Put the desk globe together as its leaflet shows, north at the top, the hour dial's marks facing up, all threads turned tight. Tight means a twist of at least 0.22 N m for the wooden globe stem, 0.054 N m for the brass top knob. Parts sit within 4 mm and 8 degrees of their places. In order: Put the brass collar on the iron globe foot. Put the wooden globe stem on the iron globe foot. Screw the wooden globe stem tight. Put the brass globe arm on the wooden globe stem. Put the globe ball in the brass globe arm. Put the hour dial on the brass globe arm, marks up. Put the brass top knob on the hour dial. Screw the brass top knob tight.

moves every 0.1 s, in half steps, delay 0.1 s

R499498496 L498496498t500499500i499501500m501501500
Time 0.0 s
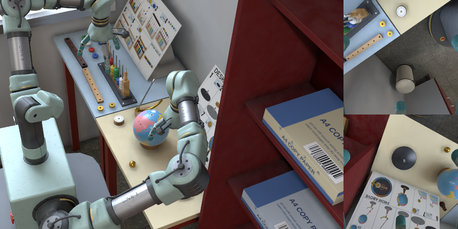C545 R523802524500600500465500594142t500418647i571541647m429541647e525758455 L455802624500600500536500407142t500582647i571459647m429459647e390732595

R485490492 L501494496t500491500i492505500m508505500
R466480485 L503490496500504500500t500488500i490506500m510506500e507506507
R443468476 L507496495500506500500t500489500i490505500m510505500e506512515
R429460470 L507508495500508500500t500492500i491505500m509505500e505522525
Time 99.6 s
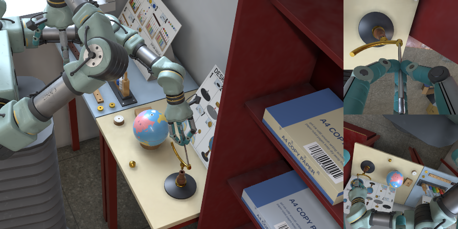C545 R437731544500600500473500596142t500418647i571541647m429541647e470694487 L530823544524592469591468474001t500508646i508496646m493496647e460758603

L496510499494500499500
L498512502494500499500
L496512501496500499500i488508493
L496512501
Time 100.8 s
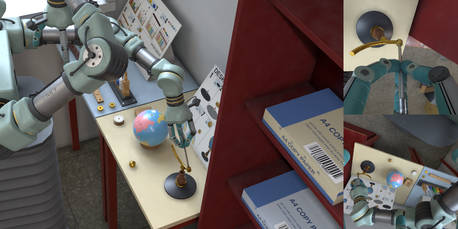C545 R437731544500600500473500596142t500418647i571541647m429541647e470694487 L531826544524591466591467475001t500508647i508497646m493496647e459761604

hold
L496494499
L496492499
L498490498
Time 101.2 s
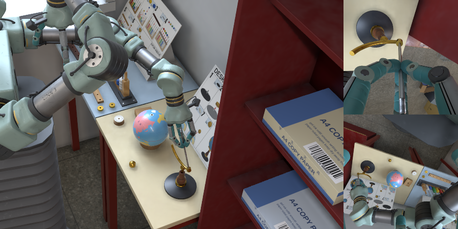C545 R437731544500600500473500596142t500418647i571541647m429541647e470694487 L530826544524591466591467475001t500508647i508497646m493496647e459761604

hold
L497496495
L496502497
L494508497
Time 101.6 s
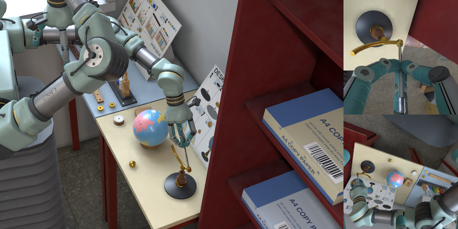C545 R437731544500600500473500596142t500418647i571541647m429541647e470694487 L531825543524591466591467475001t500508647i508497646m493496647e459761604

L496510499
L496512499i488506492m512508492
L496512499
L496512499
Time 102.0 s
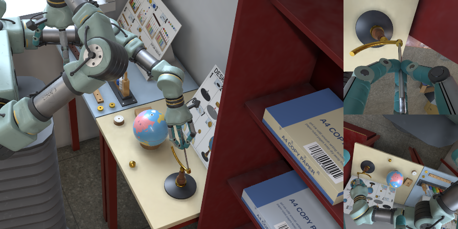C545 R437731544500600500473500596142t500418647i571541647m429541647e470694487 L531828543524591466591467475001t500508647i508496646m493496647e459762604

L496512499
L496512499
L496512499
L496510501
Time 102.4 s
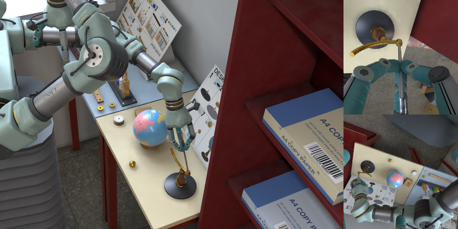C545 R437731544500600500473500596142t500418647i571541647m429541647e470694487 L530830543524591466591467475001t500508647i508496646m493496647e459763603

L496506501
hold
hold
hold
hold
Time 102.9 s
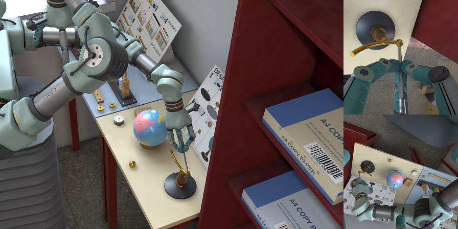C545 R437731544500600500473500596142t500418647i571541647m429541647e470694487 L530832543524591466591467475001t500508647i508496646m493496647e459765603

L498500500t500492496i491505495m510507494
Lt500497498i496502498m504503498
Lt500501500i501500500m499500500
Lt500502500i502499500m498499500
Lt500503500i503498500m498498500
L496498497t500504500i504498500m497498500
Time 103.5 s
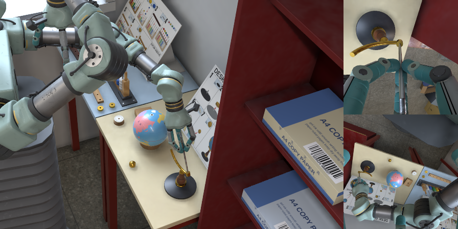C545 R437731544500600500473500596142t500418647i571541647m429541647e470694487 L530832544524591466591467475005t500511647i510495646m491495647e459765603

Lt500510499i509494500m490494499
Li507495500m491495499
Lt500506500m494496500
hold
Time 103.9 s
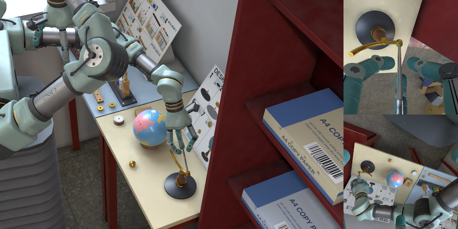C545 R437731544500600500473500596142t500418647i571541647m429541647e470694487 L530832543524591466591467475023t500520646i517491646m483491646e459765603

L496494501t500504500i504498500m496498500
L493476509t500509500i508495500m492495500
L486454516
L481430524
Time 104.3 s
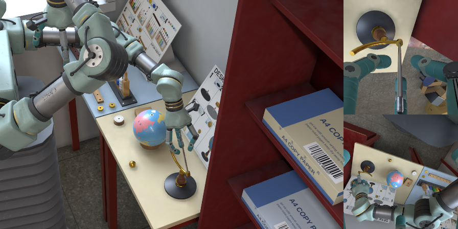C545 R437731544500600500473500596142t500418647i571541647m429541647e470694487 L530830544524591466591467475036t500527646i522487646m478487647e459764603

L474416527
L474414529
L476420527
L483444518
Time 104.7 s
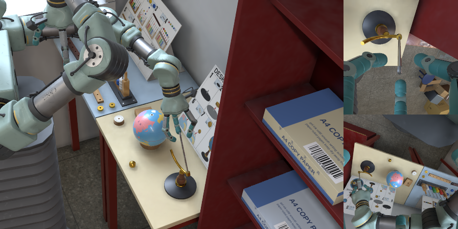C545 R437731544500600500473500596142t500418647i571541647m429541647e470694487 L527818548524591466591466475043t500530647i526485646m474485647e457756611

hold
hold
L496496499
hold
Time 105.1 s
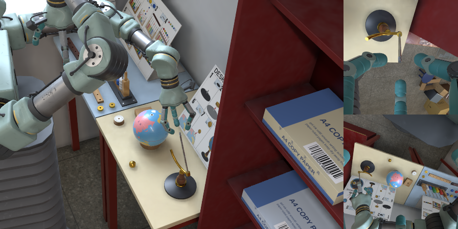C545 R437731544500600500473500596142t500418647i571541647m429541647e470694487 L525813550524591466591467475044t500530647i526485646m474485647e456752614

L496496499
Lt500503501i503498501m497499501
Lt500522503i519489503m481489503
Lt500550499i544475499m456475498
Lt500566484i556468488m444468487
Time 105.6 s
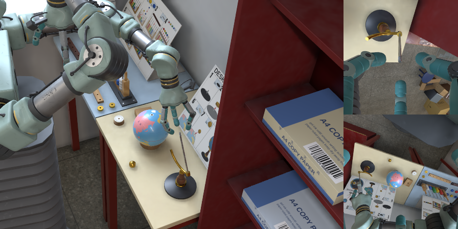C545 R437731544500600500473500596142t500418647i571541647m429541647e470694487 L525813550524591466591467475055t500536648i531482648m469482648e456752614

Lt500555478i550471480m449471479
Lt500531481i531482481m468482481
hold
Lt500509493
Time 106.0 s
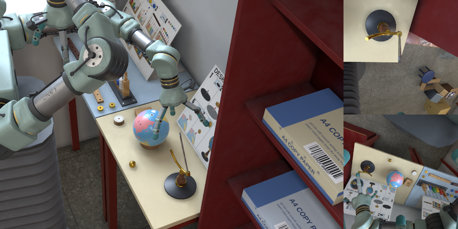C545 R437731544500600500473500596142t500418647i571541647m429541647e470694487 L525813550524591466591467475142t500599635i590448634m409448633e456752614

Lt500508493
hold
hold
L490490511502498502500t500492506i492504505m508504505
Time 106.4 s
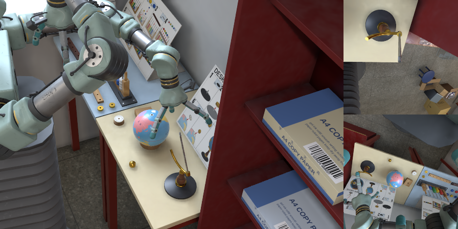C545 R437731544500600500473500596142t500418647i571541647m429541647e470694487 L525813550524591466591467475142t500609627i595445629m404445629e456752614

L482484528503496505500t500488510i489507509m512506509
L468488558507492509500i489507508m512506508
L456500585512486516500t500488509i490506508m510506508
L447516606517482521500t500495503i497502502m504502502
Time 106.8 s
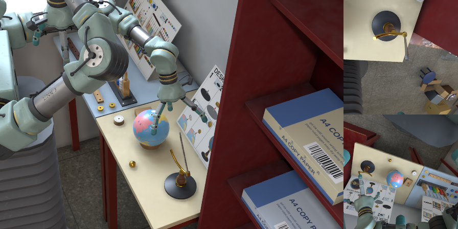C545 R437731544500600500473500596142t500418647i571541647m429541647e470694487 L523811556522592469593470477142t500598637i584452637m416451637e455750617

L444526615521478523500t500492504i493504504m507504504
L443534617523476523500t500500499i499501501m501500501
L444542613523474523500t500497501i495503503m504503503
L446552610525476524500t500500501i500499500m499500500
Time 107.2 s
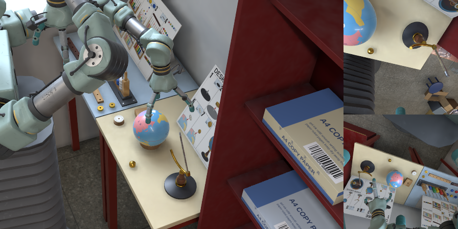C545 R437731544500600500473500596142t500418647i571541647m429541647e470694487 L514816575513597482598484486142t500591640i579455641m421454640e450747626

L449564602525476522500t500500501i498501501m502501501
L458578587522480519500t500496502i493504503m507504503
L466588568518482515500t500499501i499500501m501500501
L478582541513488510500t500501500i503498499m498499499
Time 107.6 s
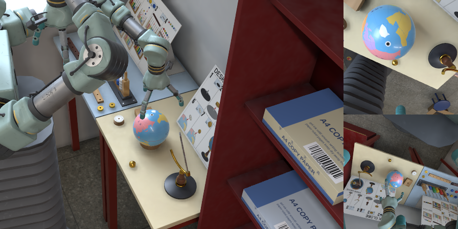C545 R437731544500600500473500596142t500418647i571541647m429541647e470694487 L506827592503600496600497498142t500589642i574457643m425457643e447748631

L487566520
L495540503
L496518499
hold
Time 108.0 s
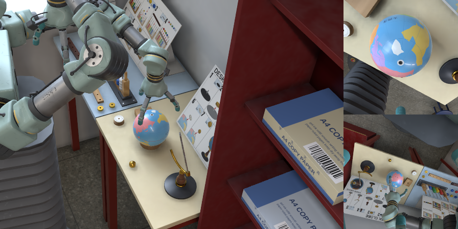C545 R437731544500600500473500596142t500418647i571541647m429541647e470694487 L504838596500600500600500502142t500591642i578454642m422455641e447754631

hold
hold
hold
L498516498
L499538496
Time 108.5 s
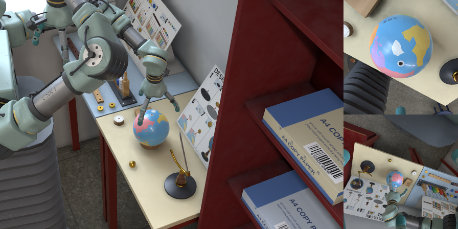C545 R437731544500600500473500596142t500418647i571541647m429541647e470694487 L504839596500600500600500502142t500591642i579454642m422455641e447755631

L497560494
L497570494
L497576495
L496576497
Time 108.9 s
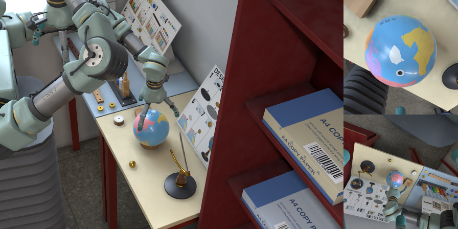C545 R437731544500600500473500596142t500418647i571541647m429541647e470694487 L504847596500600500600500502142t500591642i579454642m422455641e448760629

L496572499
L496562497
L498542498
hold
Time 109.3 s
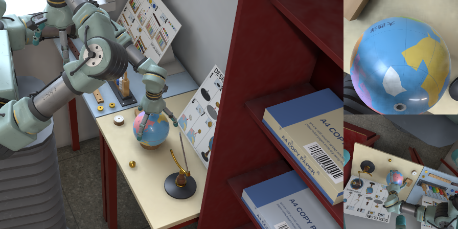C545 R437731544500600500473500596142t500418647i571541647m429541647e470694487 L503859596500600500600500502142t500591642i579454642m422455641e448769627

hold
Lt500494503i496503503m502501502
Lt500493503i495503503
Lt500494503i495503503m503502502
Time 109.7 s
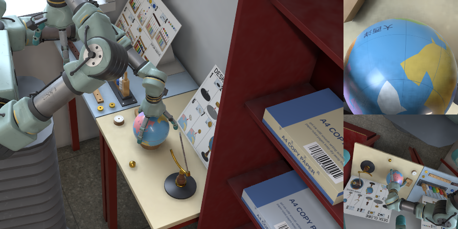C545 R437731544500600500473500596142t500418647i571541647m429541647e470694487 L504862596500600500600500502142t500590642i578455642m422455641e448771626

Li495503503m504502503
Lm504502503
Lt500499501i496502502
Lt500498501i496502501m505503502
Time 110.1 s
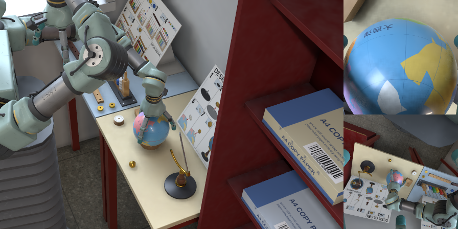C545 R437731544500600500473500596142t500418647i571541647m429541647e470694487 L504862596500600500600500502142t500584645i572458646m425457644e448771626

Lt500497501i495503500m505503501
Lt500496501
Lt500496501i496502500m505503501
Lt500495500i500500501m501500500
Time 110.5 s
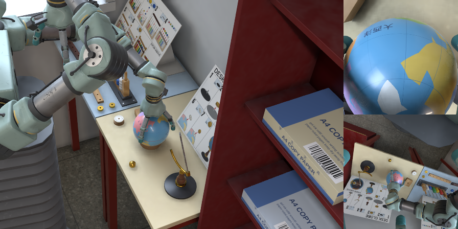C545 R437731544500600500473500596142t500418647i571541647m429541647e470694487 L504862596500600500600500502142t500581646i567461647m431460646e448771626

Lt500496500i500500501
Lt500497499
Lt500499500m502501501
Lt500496502i493504502m509506503
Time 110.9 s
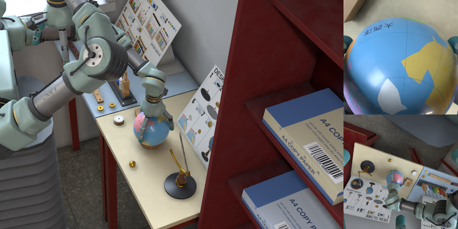C545 R437731544500600500473500596142t500418647i571541647m429541647e470694487 L504862596500600500600500502139t500576647i567461647m431460646e448771626

Lt500491503i485509503m517510504
Lt500486503i480511504m521513504
Lm520511504
Lt500486503
hold
Lm519511504
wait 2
L496480497
L497460495
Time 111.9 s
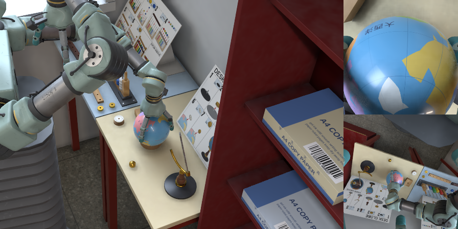C545 R437731544500600500473500596142t500418647i571541647m429541647e470694487 L504862596500600500600500502135t500575648i566463647m434462647e448771626

L502424488498502498500
L507398479495502495500
L513378463491504493500
L517372452487506490500
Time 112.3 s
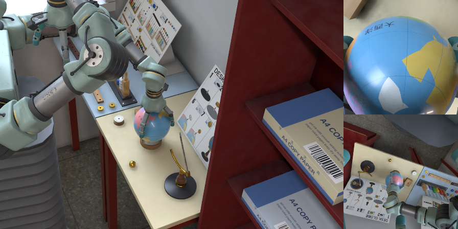C545 R437731544500600500473500596142t500418647i571541647m429541647e470694487 L504853594501600499600499501135t500575648i566463647m434462647e448765628

L520374442486508488500
L523378437482510487500
L526380431480512485500
L528382427480512483500
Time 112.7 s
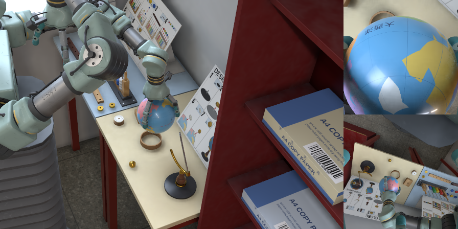C545 R437731544500600500473500596142t500418647i571541647m429541647e470694487 L508833586507599491600492498135t500575648i566463647m434462647e448754630

L529384425480512481500
L529386421480510481500
L531388422482510483500
L531392420482510483500
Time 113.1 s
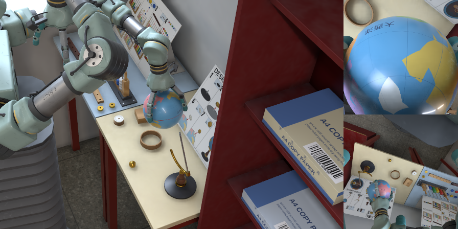C545 R437731544500600500473500596142t500418647i571541647m429541647e470694487 L513814574516596479598482493135t500575648i566463647m434462647e448747629

L531406422486508486500
L531426426488506488500
L524464443
L517496462497502495500
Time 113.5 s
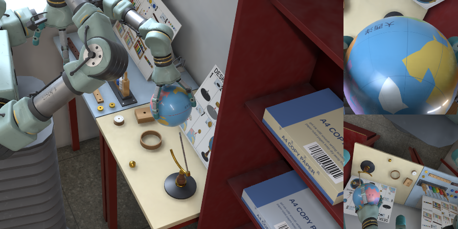C545 R437731544500600500473500596142t500418647i571541647m429541647e470694487 L519798560523593470596473490135t500575648i566463647m434462647e451741623

L509510479
hold
L498502498
Li481511504m518512504
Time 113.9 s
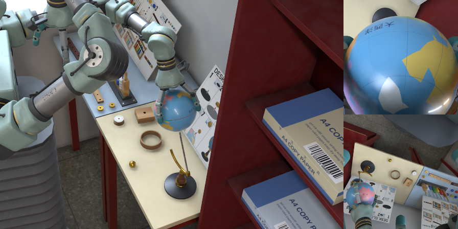C545 R437731544500600500473500596142t500418647i571541647m429541647e470694487 L522798555524592468595472489135t500575648i566463647m434462647e453742619

hold
L496496499
L498498498
L499502496
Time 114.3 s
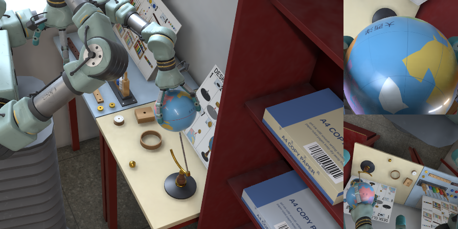C545 R437731544500600500473500596142t500418647i571541647m429541647e470694487 L522798556524592468595471489135t500575648i565463647m434462647e453742619

L501508494
L501510494
L501510494
L501510494
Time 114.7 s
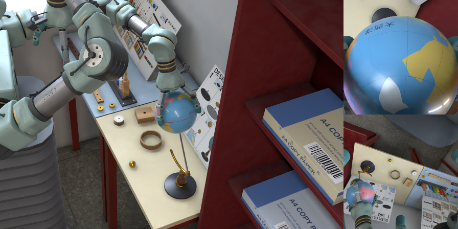C545 R437731544500600500473500596142t500418647i571541647m429541647e470694487 L522800555524592468595471489135t500575648i565463647m434462647e453743619

L501510494
L501512494
L501510494
L499512494
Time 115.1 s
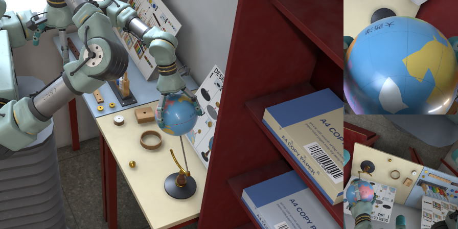C545 R437731544500600500473500596142t500418647i571541647m429541647e470694487 L523802554524592468595471489135t500575648i565463647m434462647e454745618

L499510494
L499508496
hold
hold
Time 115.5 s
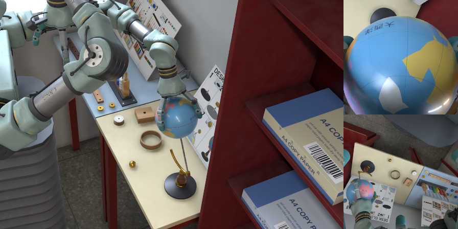C545 R437731544500600500473500596142t500418647i571541647m429541647e470694487 L523804553524592468595471489135t500575648i565463647m434462647e455746617

hold
L501512492
L506530487
L511550479
L515562478
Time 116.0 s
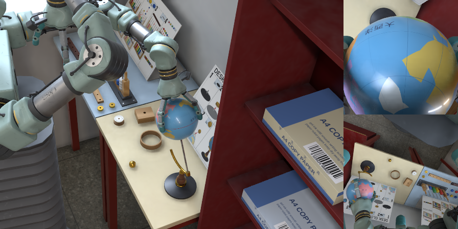C545 R437731544500600500473500596142t500418647i571541647m429541647e470694487 L524806553524592468595471489135t500575648i565463647m434462647e455748616

L516568474
L516570474
L516570472
L516572474
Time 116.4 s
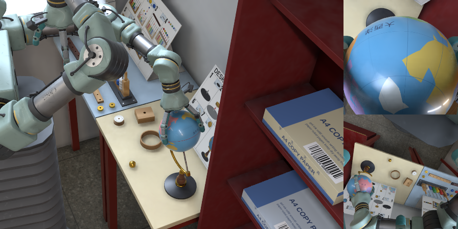C545 R437731544500600500473500596142t500418647i571541647m429541647e470694487 L527818549524592468595472489135t500575648i565463647m434462647e457755611

L516572474
L515568476
L513560476
L511552479
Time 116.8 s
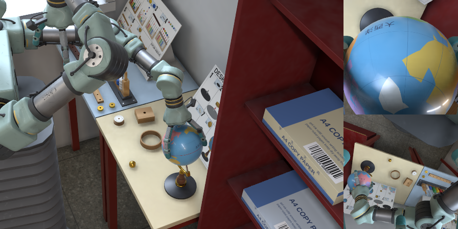C545 R437731544500600500473500596142t500418647i571541647m429541647e470694487 L530830544524592468595472489135t500575648i565463647m434462647e459763603

L506534487
hold
hold
hold
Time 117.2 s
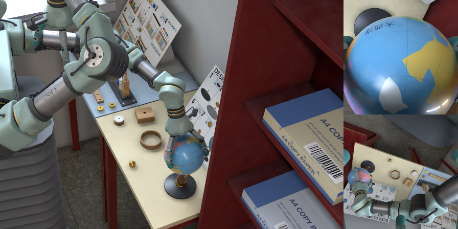C545 R437731544500600500473500596142t500418647i571541647m429541647e470694487 L532837542524592468595472489135t500575648i565463647m434462647e460768598

L496496499
hold
Lt500493502i491506503m509506503
Lt500499500i500500501m500500501
Lt500501500i501499500m499499500
Lt500503500i502499500m498499500
Lt500504500i502499500m497499500
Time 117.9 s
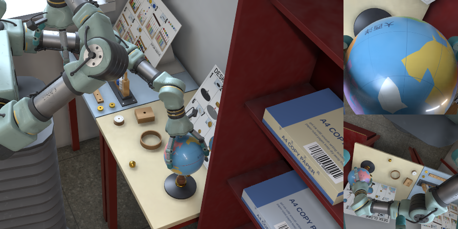C545 R437731544500600500473500596142t500418647i571541647m429541647e470694487 L532837542524592468595471489138t500576647i567462647m432461647e460768598

Lt500508498i507496498m494497498
Lt500509496i507495496m493496497
hold
Lm497498498
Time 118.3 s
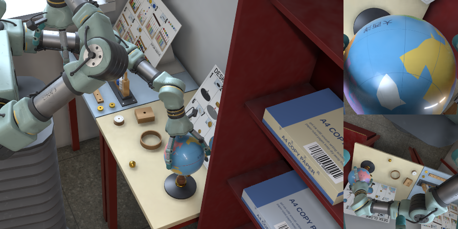C545 R437731544500600500473500596142t500418647i571541647m429541647e470694487 L532837542524592468595471489142t500584646i573458646m427458645e460768598

hold
hold
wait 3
L494490503
L491474509
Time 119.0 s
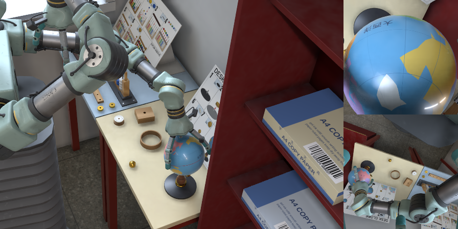C545 R437731544500600500473500596142t500418647i571541647m429541647e470694487 L532837542524592468595471489142t500588643i576456643m424456643e460768598

L483450518t500489503i494504503m508504503
L476424527t500486503i491505503m511506503
L466412542
L454414554t500497501i490505501m510505501
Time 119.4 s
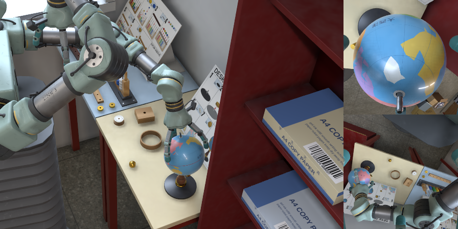C545 R437731544500600500473500596142t500418647i571541647m429541647e470694487 L530829545524592468595471489141t500576646i569460646m432461646e459764603

L444432569502500502500i488507500m511506500
L434454580505500505500t500500501i489507500m511506500
L429478589507500507500t500492500i489506500m510506500
L425498592509500509500t500490499i489507500m511507500
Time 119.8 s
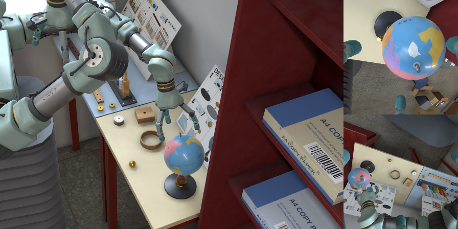C545 R437731544500600500473500596142t500418647i571541647m429541647e470694487 L521819556524592470595472489120t500575647i556468646m444468646e455755617

L426514593511500510500t500490499i489506500m511507500
L427524591511500510500t500491499i489506500m511506500
L427534589513500510500t500491500i489506500m511506500
L429538587513500510500t500491500i489506500m511506500
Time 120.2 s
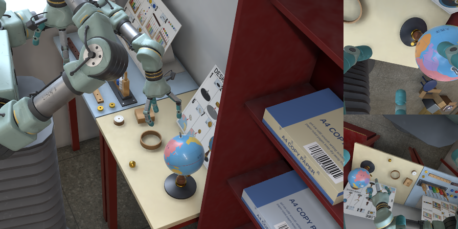C545 R437731544500600500473500596142t500418647i571541647m429541647e470694487 L509821572519595475597477488091t500561646i543475646m457475646e447752631

L430544585513502510500t500490500i490506500m510506500
L432546585513502510500t500490500i490506500m509506500
L432550583512500512500t500490500i496502500m504502500
L432552581514500512500t500488500i496502500m504502500
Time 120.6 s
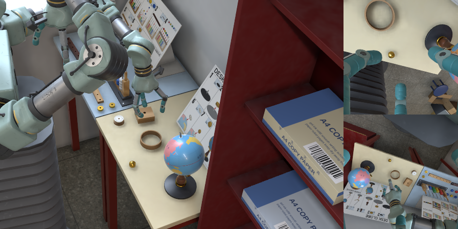C545 R437731544500600500473500596142t500418647i571541647m429541647e470694487 L498829587514597482598483486065t500549646i531482646m469482646e439753641

L434554582514500512500t500488500
L434556580515500510500t500492500i500501500m501500500
L436558580513500510500t500498500i494504499m506504499
L435562578513500510500t500498500i499501500m500501500
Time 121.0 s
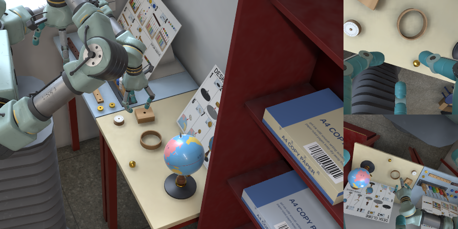C545 R437731544500600500473500596142t500418647i571541647m429541647e470694487 L487839601508599490598491485053t500536646i529483646m471483646e432755648

L437566576511500510500t500497499i496502499m504502499
L439570572511500508500t500491498i491505497m509505497
L444576567511500508500t500499500i500500501m500499500
L451582560509500505500t500500501i504498501m496498501e478534511
